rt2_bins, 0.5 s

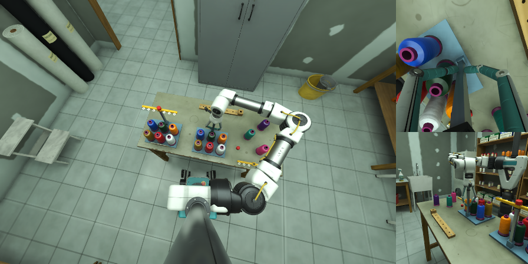R 470 -100 111, 1 1 -100, 36 -93 -1, 12, tips 0 -14 199, 9 5 198, -11 6 199. Base. Camera 75 -5 1033, 36 2 -93, 3 -100 0

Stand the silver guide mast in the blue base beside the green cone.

0 128 128 162 128 128 128 213 128 119 129 136 133 129 120 134 129 128 128 128
